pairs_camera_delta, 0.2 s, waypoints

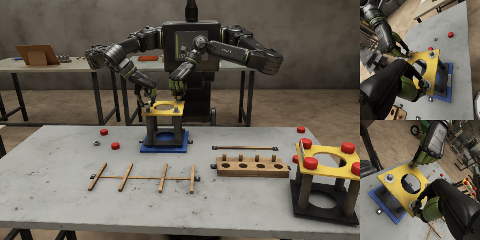R -126 -64 1085, 2 92 39, 97 -11 20, 10, tips 17 28 124, 16 62 125, 7 45 62, -10 43 56, -22 42 51. L -6 -106 1178, 3 92 39, 84 -24 49, 9, tips 15 -30 124, 16 -63 125, 7 -45 63, -10 -42 56, -22 -41 51. Base. Camera 1359, -3 -92 -39

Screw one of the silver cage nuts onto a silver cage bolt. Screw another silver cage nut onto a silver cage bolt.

R: position x=+0 y=+6 z=+2 grip=-10 thumb thumb_x=+2 thumb_y=+17 thumb_z=-5 index index_x=+2 index_y=-16 index_z=-6 middle middle_x=+0 middle_y=+0 middle_z=+0 ring ring_x=+0 ring_y=+0 ring_z=+0 little little_x=+0 little_y=+0 little_z=+0 | L: position x=+0 y=+6 z=+2 grip=-9 thumb thumb_x=+1 thumb_y=-17 thumb_z=-5 index index_x=+2 index_y=+16 index_z=-6 middle middle_x=+0 middle_y=+0 middle_z=+0 ring ring_x=+0 ring_y=+0 ring_z=+0 little little_x=+1 little_y=+1 little_z=+0
